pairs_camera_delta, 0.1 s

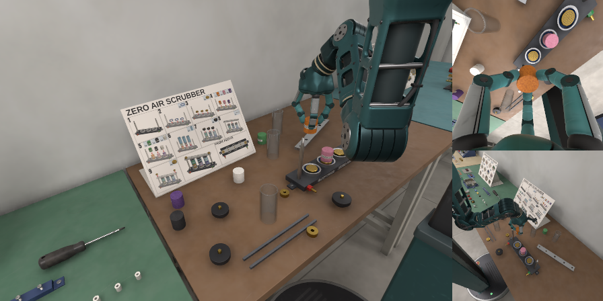R 255 -88 724, 7 84 53, 71 34 -62, 33, tips 0 -25 152, 22 13 152, -21 12 152. Base. Camera 1336, -8 -84 -53

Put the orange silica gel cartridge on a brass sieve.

position x=+20 y=+38 z=+16 rotation rx=+0.1 ry=+3.6 rz=+1.8 grip=-15 thumb thumb_x=+0 thumb_y=+6 thumb_z=-2 index index_x=-8 index_y=-6 index_z=-3 middle middle_x=+8 middle_y=-5 middle_z=-3 | base forward=+0 left=+0 turn_left=+0.0
